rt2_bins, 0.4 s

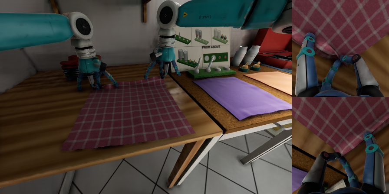R 557 -173 802, 5 0 -100, 100 -4 5, 0, tips 0 -7 121, 75 0 122, 0 4 119, -83 0 119. L 565 117 774, 0 0 -100, -100 5 0, 0, tips 0 7 120, 81 0 120, 0 -6 119, -76 0 122. Base. Head -11 37. Camera 163 -17 996, 78 -16 -61, -20 -98 0

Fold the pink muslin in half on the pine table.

0 128 128 128 128 128 128 255 128 128 128 128 128 128 128 128 128 128 128 128 125 128 142 127 123 128 255 128 127 128 125 128 129 128 129 128 128 128 128 128 128 128 128 128
